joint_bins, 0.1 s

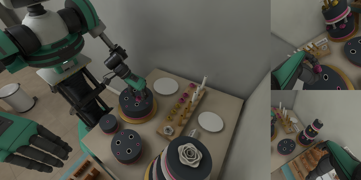R joints 62 63 -31 104 77 -84 6, 519 -294 375, 1 0 -100, 91 42 1, 96, tips 15 -12 123, 21 106 124, 4 106 125, -13 107 122, -28 104 102. L joints 31 15 -38 112 -2 -101 52, 492 83 168, 0 1 -100, -96 -27 -1, 25, tips 15 -25 124, 24 -64 126, 6 -66 125, -10 -42 56, -22 -41 51. Torso joints 282. Base. Camera 796 -237 678, -49 50 -71, 78 62 -11

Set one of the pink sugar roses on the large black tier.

128 128 128 128 128 128 128 255 128 128 128 128 128 128 128 128 128 128 128 128 128 128 128 124 126 121 134 122 124 133 29 128 128 128 128 128 128 128 128 128 128 128 128 128 128 128 128 128 128 128
